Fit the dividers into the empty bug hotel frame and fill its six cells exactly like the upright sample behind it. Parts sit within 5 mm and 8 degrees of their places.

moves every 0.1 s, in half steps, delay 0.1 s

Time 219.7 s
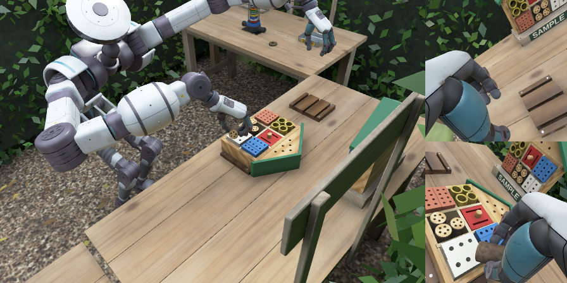C543 R505696476501600508599500485029t522532653i530581654m506582654e377657421 L600675580500600500432500573051t521477653i530406655m506406654e495643666

R467496464463492505500e487468502
R465502465463492505500
R465502465461494504500
R465500465461494504500
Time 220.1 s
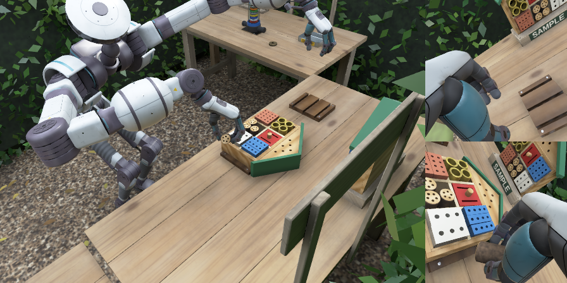C543 R496695466498597477600500490029t522532653i530581654m506582654e372651421 L601674580500600500432500573051t521477653i530406655m506406654e495642666

R465502465463494505500
R465502465464494503500
R466502463462494502500e479484497
R466508463462494502500e479486497
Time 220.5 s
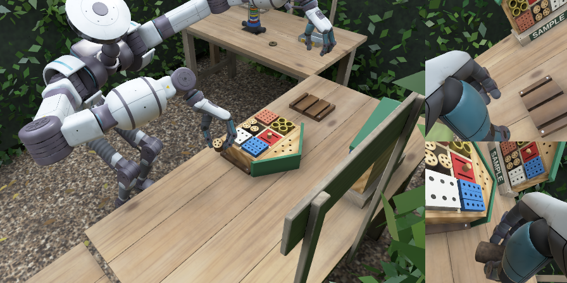C543 R489696458497589455600500494029t522532653i530581654m506582654e369649421 L601674580500600500432500573051t521477653i530406655m506406654e495642666

R469520469462494502500
R473536474462494502500
R482550483462494502500
R489558494463494500500e521514503
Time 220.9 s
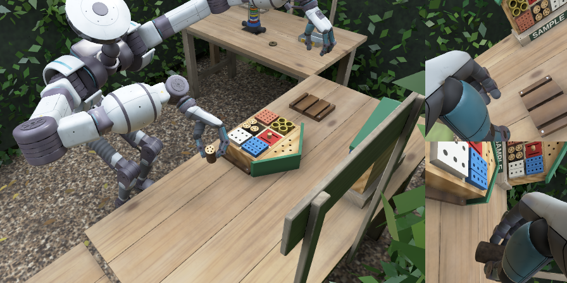C543 R483700450499573432600501499029t522532653i530581654m506582654e365648420 L600674580500600500432500573051t521477653i530406655m506406654e495642666

R496568503463494500500e534518505
R499572506468494501500e541522509
R498582504479496500500e534532505
R499580502491498500500e522538501
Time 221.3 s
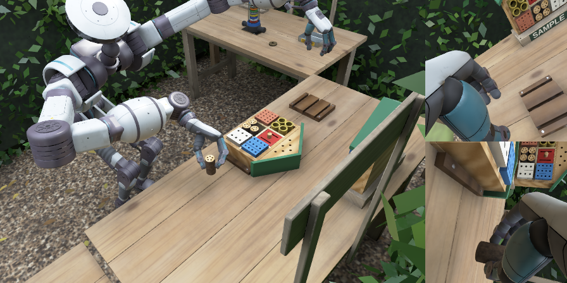C543 R482716450502554416600501503029t522532653i530581654m506582654e373654421 L601675580500600500432500573051t521477653i530406655m506406654e495643666

R500562500e517530502
R499540502
R499518502
R497510501499500502500
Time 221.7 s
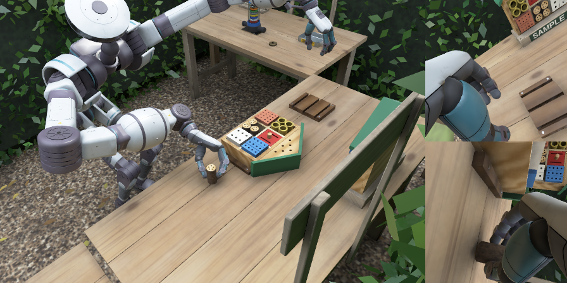C543 R482726450502553415600501503029t522532653i530581654m506582654e375658421 L600674580500600500432500573051t521477653i530406655m506406654e495641666

hold
hold
Rt501516497i499490498m500494498
Rt500505499i500497499m500498499
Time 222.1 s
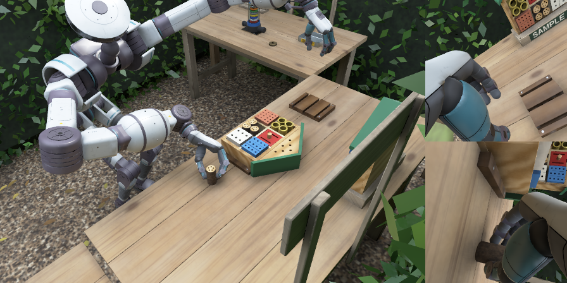C543 R482726450502552415600502503029t522532653i530581654m506582654e376659421 L601674580500600500432500573051t521477653i530406655m506406654e495641666

Rt500499500i500501500m500501500
hold
Ri500501500m500501500
Rt500499500i500501500m500501500
